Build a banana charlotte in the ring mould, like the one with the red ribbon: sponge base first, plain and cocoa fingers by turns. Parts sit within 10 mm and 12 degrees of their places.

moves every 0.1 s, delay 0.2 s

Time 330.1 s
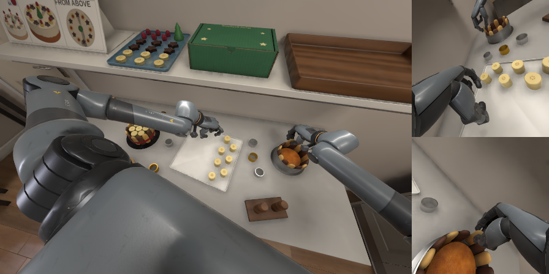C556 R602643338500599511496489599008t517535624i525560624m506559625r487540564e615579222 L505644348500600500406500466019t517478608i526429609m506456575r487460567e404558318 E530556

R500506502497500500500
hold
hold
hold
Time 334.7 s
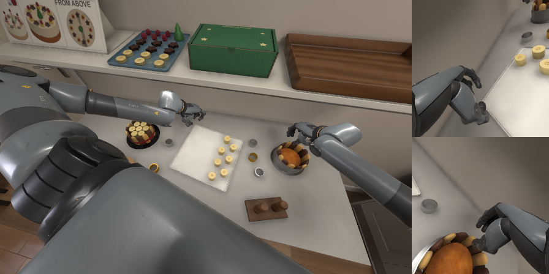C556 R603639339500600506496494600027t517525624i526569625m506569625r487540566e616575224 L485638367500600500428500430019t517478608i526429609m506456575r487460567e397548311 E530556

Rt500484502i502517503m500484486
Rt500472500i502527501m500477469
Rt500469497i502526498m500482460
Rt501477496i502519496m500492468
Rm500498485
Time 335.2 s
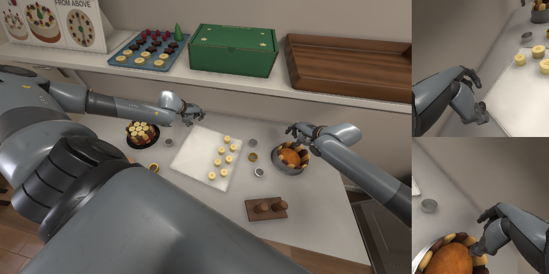C556 R603639339500600506496494600059t517495624i528598625m506544587r487540566e616575224 L485638367500600500428500430019t517478608i526429609m506456575r487460567e398548311 E530556

Rt500495499m500499494
Rm500500497
hold
hold
hold
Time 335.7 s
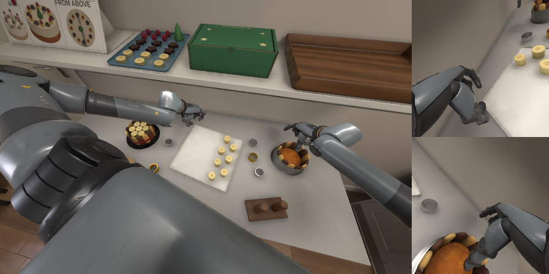C556 R603639339500600506496494600071t517487622i529605623m506544575r487540566e616575224 L485638367500600500428500430019t517478608i526429609m506456575r487460567e398548311 E530556

hold
R496499500500501500500t500502501i499494502
R491498500500502500500t500507502i499487502
R481495500499503500500t500511501i499484501
R471493500499504500500t500510501i499488500
R465494499499505500500t500512500i499490500
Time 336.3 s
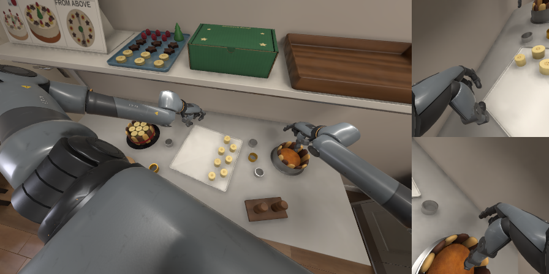C556 R598638339501600505498495600057t517494624i528592625m506544575r487540566e615576225 L485638367500600500428500430019t517478608i526429609m506456575r487460567e397548311 E530556

R463496499498506501500t500512500i499489500
R463496500498506501500t500511500i500496500
R463497500499505500500t500510500i500496500e492509512
R463500499499505500500t500501500i500497500m500500499e491510513
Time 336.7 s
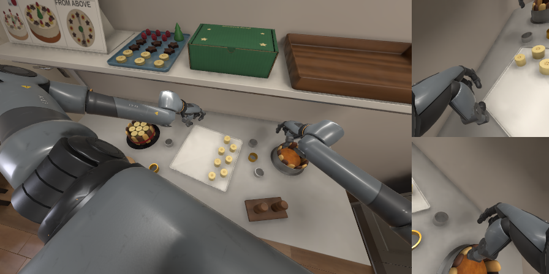C556 R583635339500600503507497600037t517508624i527580625m506544575r487540566e613581228 L485638367500600500428500430019t517478608i526429609m506456575r487460567e398548311 E530556

R463502499499506500500t500499500i500496500m500500497r500500498e488512515
R463503499498506500500t500501500i500499500m500500499r500500501
R463504500499505500500t500503500m500500501r500500501
R463506500499503500500t500504500
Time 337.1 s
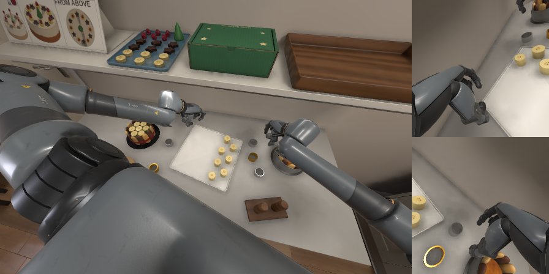C556 R567636338500600501515499599033t517511624i526577625m506544573r487540566e608586234 L485638367500600500428500430019t517478608i526429609m506456575r487460567e397548311 E530556

R463509499t500501500i500497500m500500499r500500499
R463510499t500502500i500500499m500500501r500500499
R463512499i500501500m500500501r500499500
R465512499m500500501r500500501
